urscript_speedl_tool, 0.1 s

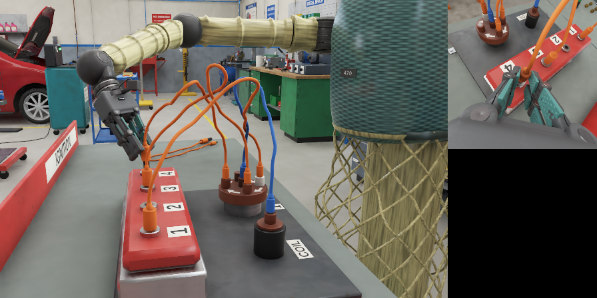R -192 228 876, 51 76 -41, -63 1 -78, 19. Base. Camera 384, 0 25 97, 100 0 0

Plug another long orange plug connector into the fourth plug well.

speedl(in_tool([-0.032, 0.006, 0.038, 0.00, 0.00, 0.00]), a=5)
rq_move(255)
set_base([0.000, 0.000, 0.00])
